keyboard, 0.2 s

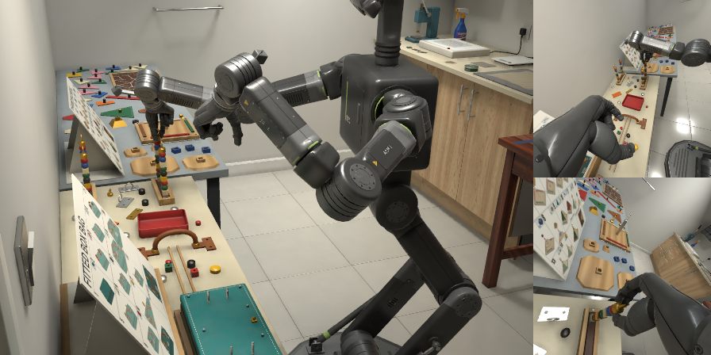R -346 643 1772, 0 100 0, 12 0 99, 18, tips 15 30 124, 24 63 126, 6 62 125, -10 43 56, -22 42 51. L -88 452 1235, 23 92 32, 84 -2 -54, 29, tips 15 -16 124, 15 -78 125, 6 -44 74, -10 -41 66, -22 -39 59. Base. Camera 826, 0 41 91, 100 -1 0

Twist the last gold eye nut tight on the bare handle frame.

R> q15 z6 thumb 0 -3 0 index 0 3 0 middle 0 3 0
